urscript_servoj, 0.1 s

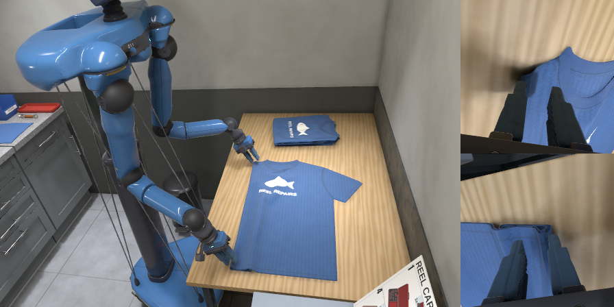R joints 26 -19 103 14 -59 -120, 395 -316 41, 48 0 -88, -88 0 -48, 26. L joints 25 -19 103 14 -59 -119, 396 311 41, 48 0 -88, 88 0 48, 26. Torso joints 777. Base. Camera 673 -1120 1096, -22 79 -57, 98 19 -11
servoj([0.4466, -0.3249, 1.7959, 0.2404, -1.0278, -2.0954]) # right
rq_move(184) # right
servoj([0.4320, -0.3275, 1.7996, 0.2398, -1.0300, -2.0774]) # left
rq_move(185) # left
set_torso([0.777])
set_base([0.000, 0.000, 0.0000])

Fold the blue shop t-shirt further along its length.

servoj([0.4529, -0.3405, 1.8359, 0.2401, -1.0534, -2.0961]) # right
servoj([0.4412, -0.3424, 1.8386, 0.2410, -1.0556, -2.0809]) # left
set_base([0.000, 0.000, 0.0001])
